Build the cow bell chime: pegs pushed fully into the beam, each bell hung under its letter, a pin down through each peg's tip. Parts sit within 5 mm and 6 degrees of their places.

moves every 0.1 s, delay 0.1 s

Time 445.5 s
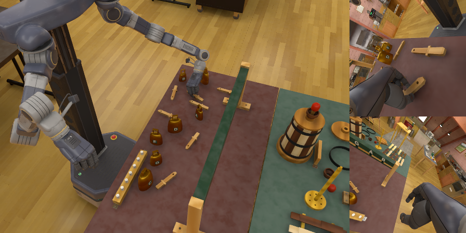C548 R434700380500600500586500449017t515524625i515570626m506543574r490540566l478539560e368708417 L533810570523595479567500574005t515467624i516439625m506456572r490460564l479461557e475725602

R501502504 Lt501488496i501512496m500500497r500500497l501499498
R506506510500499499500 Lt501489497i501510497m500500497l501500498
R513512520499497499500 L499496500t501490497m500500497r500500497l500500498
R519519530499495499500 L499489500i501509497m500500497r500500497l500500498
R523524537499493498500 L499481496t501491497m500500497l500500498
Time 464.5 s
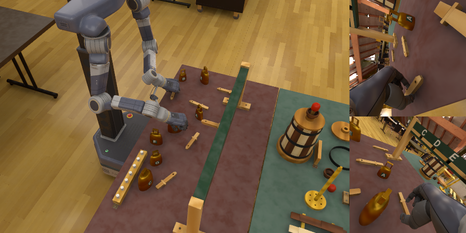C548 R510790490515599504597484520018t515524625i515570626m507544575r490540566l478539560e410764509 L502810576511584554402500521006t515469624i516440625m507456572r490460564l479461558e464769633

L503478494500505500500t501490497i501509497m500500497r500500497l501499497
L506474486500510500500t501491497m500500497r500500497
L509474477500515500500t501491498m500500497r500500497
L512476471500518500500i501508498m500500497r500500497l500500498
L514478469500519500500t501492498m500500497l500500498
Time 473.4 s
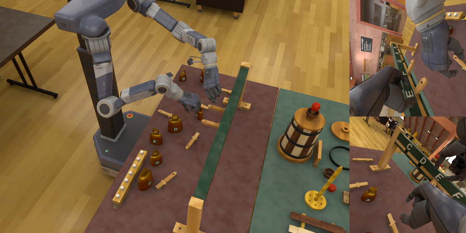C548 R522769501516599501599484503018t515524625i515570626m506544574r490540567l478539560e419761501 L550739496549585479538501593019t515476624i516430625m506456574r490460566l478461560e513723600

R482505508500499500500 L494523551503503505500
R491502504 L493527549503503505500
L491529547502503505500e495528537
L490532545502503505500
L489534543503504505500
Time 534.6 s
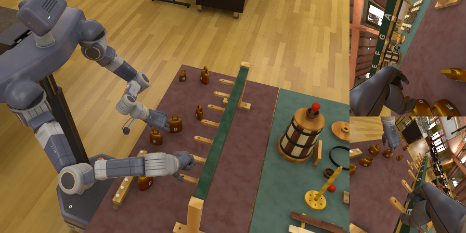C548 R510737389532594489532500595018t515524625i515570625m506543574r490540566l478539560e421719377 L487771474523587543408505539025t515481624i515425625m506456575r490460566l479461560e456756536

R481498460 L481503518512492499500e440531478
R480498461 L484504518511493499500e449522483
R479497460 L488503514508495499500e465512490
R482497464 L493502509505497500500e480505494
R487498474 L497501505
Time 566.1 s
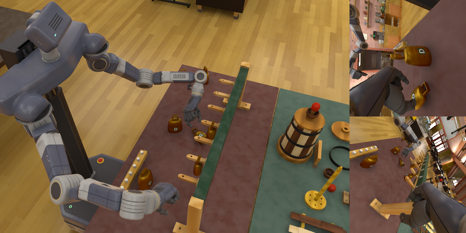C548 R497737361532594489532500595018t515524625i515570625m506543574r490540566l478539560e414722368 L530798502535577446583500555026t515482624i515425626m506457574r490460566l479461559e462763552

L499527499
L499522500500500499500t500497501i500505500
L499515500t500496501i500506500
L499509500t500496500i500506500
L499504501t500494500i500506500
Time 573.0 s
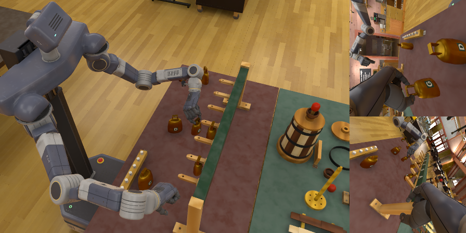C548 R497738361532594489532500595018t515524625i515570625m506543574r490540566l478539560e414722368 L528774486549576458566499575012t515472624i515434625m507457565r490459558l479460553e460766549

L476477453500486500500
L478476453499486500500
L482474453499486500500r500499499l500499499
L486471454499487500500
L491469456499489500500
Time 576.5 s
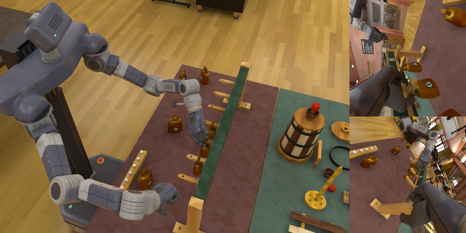C548 R497738360532594489532500595018t515524625i515570625m506543574r490540566l478539560e414722368 L536751440559577477536500593017t515475624i515431625m507456563r490457555l478459551e476750525

Lt500507500i500495500m500501505r500502504l500501504
Lm500500506l500501503
Lm499500507r500502507l501502506
L499498502i500499500m499500506r500500504l501500503
L497492502m500501505r500500504l500500503
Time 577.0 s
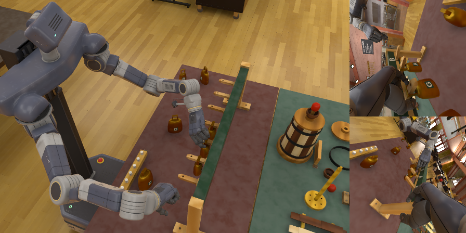C548 R497738360532594489532500595018t515524625i515570625m506543574r490540566l478539560e414722368 L536751440559577477536500593025t515481624i515426625m506456571r490459562l478460556e476750525

L495485503l500500502
L489481504501501502500m500500502r500500502e506489502
L482481504502501505500r500500502
L469485500503503509500l501500501
L458489495505504513500r500501501
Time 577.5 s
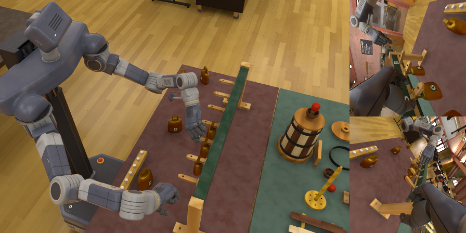C548 R497738361532594489532500595018t515524625i515570625m506543574r490540566l478539560e414722368 L527743441553582478538500592026t515481624i515425625m506457574r490459565l478460559e479746525

L452495489506505515500
L450502485507505515500
L451508484508505515500
L451511483508505515500
L452514483508505515500
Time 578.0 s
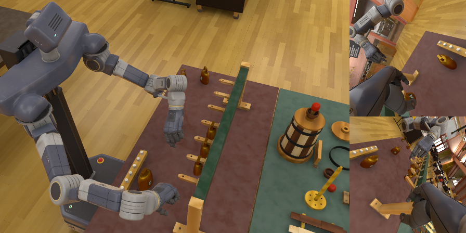C548 R497738360532594489532500595018t515524625i515570625m506543574r490540566l478539560e414722368 L503744434529595486546499589026t515481624i515425625m506457574r490460566l479460559e479744518

L453517484508505515500
L454520485508505515500e493505483
L456523486508505515500
L462528488508504514500
L469531490508504513500
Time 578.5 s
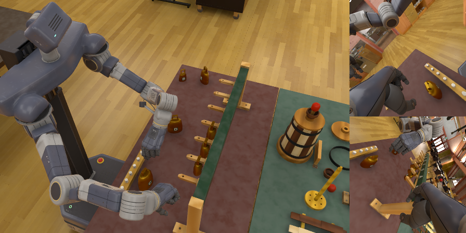C548 R497738360532594489532500595018t515524625i515570625m506543574r490540566l478539560e414722368 L477756425501600500554500584026t515481624i515425625m506457574r490460566l479460559e475746507

L480528494506503509500
L491521498503502506500
L497511500501501503500
hold
hold
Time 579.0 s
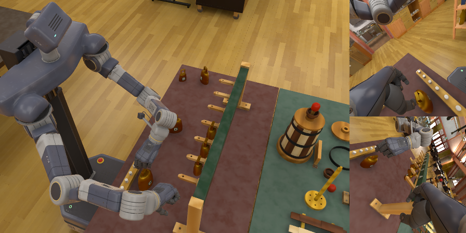C548 R497738360532594489532500595018t515524625i515570625m506543574r490540566l478539560e414722368 L469767423488599508557500582026t515481624i515425625m506457574r490460566l479460559e471751503

L500499502
hold
hold
hold
L500499502
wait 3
L500506502
L500514501
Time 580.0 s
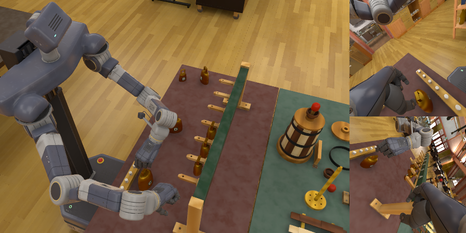C548 R497738360532594489532500595018t515524625i515570625m506543574r490540566l478539560e414722368 L470768423489599508557500582026t515481624i515425625m506457574r490460566l479460559e471751504

L499523501
L499528501
L499528502
L499523502t500496500i500503500
L499515501t500495500i500504500
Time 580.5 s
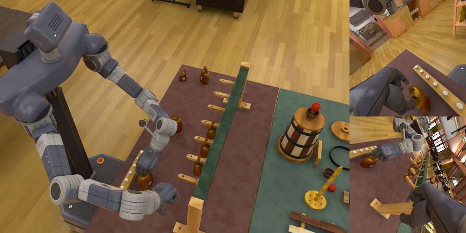C548 R497738360532594489532500595018t515524625i515570625m506543574r490540566l478539560e414722368 L470780423489599508557500582026t515481624i515425625m506457574r490460566l479460559e468756506

L499509501i500504500
L500504501t500496500i500504500
L500502501t500496500i500504500
Li500504500
Lt500496500i500504500
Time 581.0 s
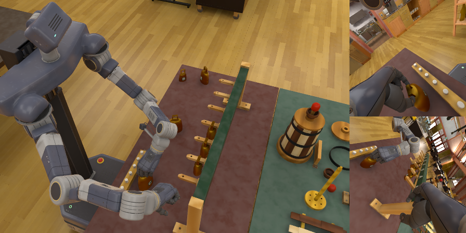C548 R497738360532594489532500595018t515524625i515570625m506543574r490540566l478539560e414722368 L470784423489599508557500582015t515474624i515432625m506457574r490460566l479460559e466758506

Lt500496500i500502500
Lt500499500
Lt501494498i501507498m500500498r500500499l500500499
Lt501488497i501513497m500500497r500500497l500500497
L499498502t502487496i502514496m500500497l501500497
L499492502t501486496m500500497r500500497
L500485503500499500500i502514496m500500497r500500497l501499498
L506479510500492500500m500500497l500500498
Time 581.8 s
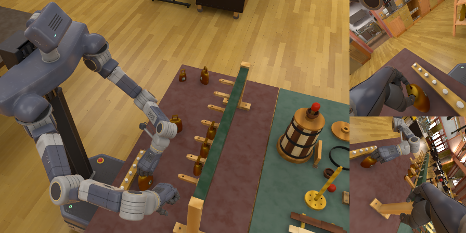C548 R497738360532594489532500595018t515524625i515570625m506543574r490540566l478539560e414722368 L470784423489599508557500582012t515472624i516434625m506457571r490460563l479460556e467758506

L513475519500483500500m500500497r500500497l500500498e506502520
L519477529500476500500m500500497r500499497l500500498
L522481534500472500500
L524484536500470500500m500500497r500499498l500499498
L524485536500470500500
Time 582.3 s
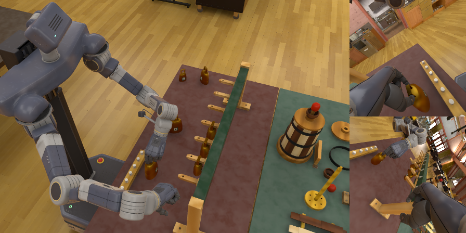C548 R497738361532594489532500595018t515524625i515570625m506543574r490540566l478539560e414722368 L477773434487599504527500596012t515472624i515434625m506456566r490459558l478460553e468761517

L524486536500471500500m500499498r500499498
L524487537500471500500
L524488537501470500500
L524489537501470500500
L525489537500471500500m500499499r500499499l500499499
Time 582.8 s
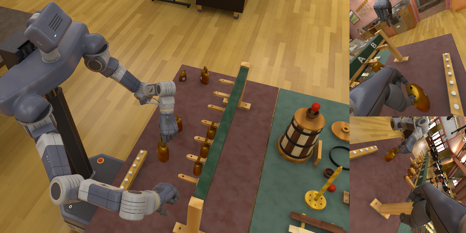C548 R497738360532594489532500595018t515524625i515570625m506543574r490540566l478539560e414722368 L491766453487599496471500596013t515472624i515434625m506456564r490458556l478459552e463767530

L525490537500471500500
L524490537500470500500
L524490537501470500500e499498512
L524490537501471500500e502496511
L524490537500471500500
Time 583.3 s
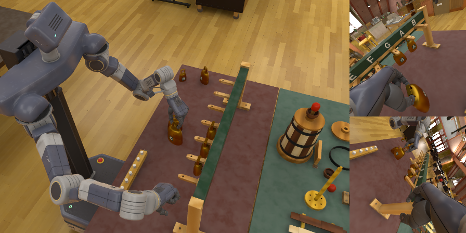C548 R497738361532594489532500595018t515524625i515570625m506543574r490540566l478539560e414722368 L505761473491599489424500565013t515472624i515434625m506455563r490457556l478458551e460769537

L525491536500470500500
L525491536501470499500
L524492536501471499500
L524492537500471500500
L524492537500470500500
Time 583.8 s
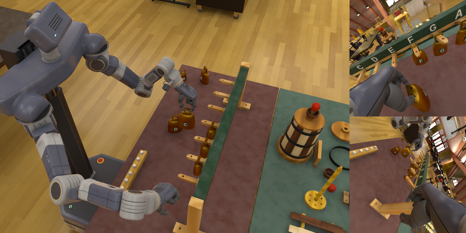C548 R497738361532594489532500595018t515524625i515570625m506543574r490540566l478539560e414722368 L521756495499599486400500509013t515472624i515434625m506455563r490457556l478458551e463766541

L525492536501470500500e511489504
L525493536501470500500e512487504
L524493536501471500500e511487503
L524493536500471499500e512487501
L525493536500470499500e513485500
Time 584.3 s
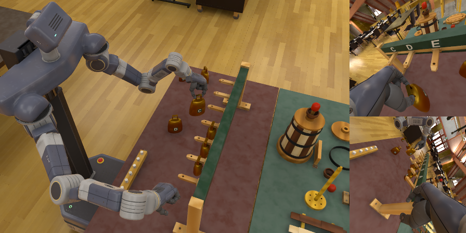C548 R497738361532594489532500595018t515524625i515570625m506543574r490540566l478539560e414722368 L535753515506599487411499455013t515472624i515434625m506455563r490457556l478458551e469759542

L525494535501470500500
L525494535501471500500
L524495534500472499500
L523495532500473499500
L519495524501479500500
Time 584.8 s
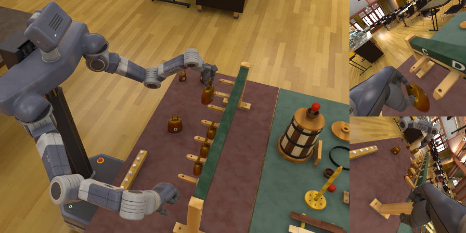C548 R497738361532594489532500595018t515524625i515570625m506543574r490540566l478539560e414722368 L548751532511599492444499417013t515472624i515434625m506455563r490457556l478458551e475751541

L514495515501487500500
L506497507500494499500
L500498503500498499500
hold
hold
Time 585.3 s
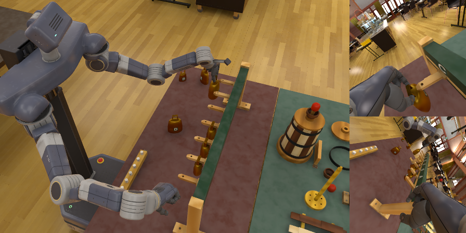C548 R497738361532594489532500595018t515524625i515570625m506543574r490540566l478539560e414722368 L555749540513599495464500407013t515472624i515434625m506455563r490457556l478458551e479745540

L499499500
hold
L502499498500500499500
L506500495500499498500
L511500493
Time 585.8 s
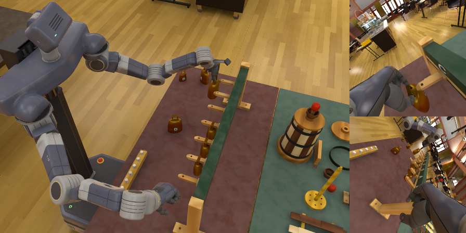C548 R497738361532594489532500595018t515524625i515570625m506543574r490540566l478539560e414722368 L555750539513599495464500407013t515472624i515434625m506455563r490457556l478458551e479745540

L515499492500499499500
L517499492
L518499492500500499500
L518499493
L517499494
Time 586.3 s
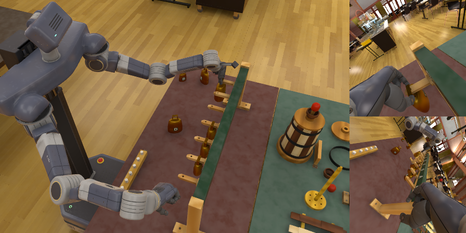C548 R497738361532594489532500595018t515524625i515570625m506543574r490540566l478539560e414722368 L565750535515599495465501406013t515472624i515434625m506455563r490457556l478458551e483737534

L514499495
L509501496
L504501498
L501500500
hold
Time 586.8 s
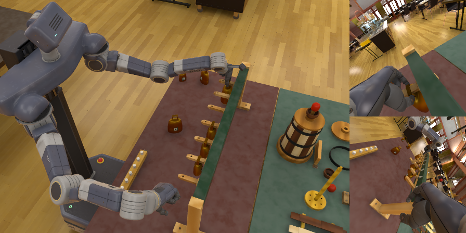C548 R497738361532594489532500595018t515524625i515570625m506543574r490540566l478539560e414722368 L571751532515599495465501406013t515472624i515434625m506455563r490457556l478458551e484733531

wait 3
Lt500493499i501507499
Lt499500500i500501500
Lt500502500i500499500
Lt500503500i500497500
Lt500503500i500496500
Lt500506500i500494500m500501503r500501502l500501501
Lm500501506r500502506l501503503
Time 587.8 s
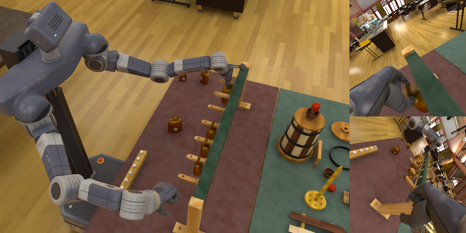C548 R497738361532594489532500595018t515524625i515570625m506543574r490540566l478539560e414722368 L571751532515599495465501406019t514476624i515429625m506455563r490457556l478458551e484732531

Lr500501505l500501504
L498499500t501502500m500500506r500501503l501501503
L497499499m500500505r500500502l501501506
Lm500501505r500500502
Lr500500502
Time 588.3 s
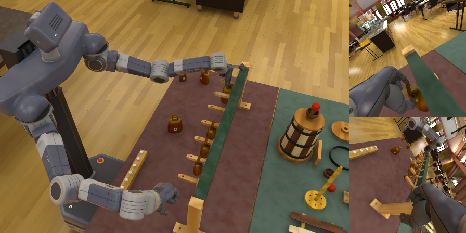C548 R497738361532594489532500595018t515524625i515570625m506543574r490540566l478539560e414722368 L571751532515599495465501406025t515481624i515426625m506456573r490459562l479461558e484733531

Lr500500502
Lr500500502
L498495501r500500502
L496488502
L492483504500499500500r500500501
L487481507500497499500
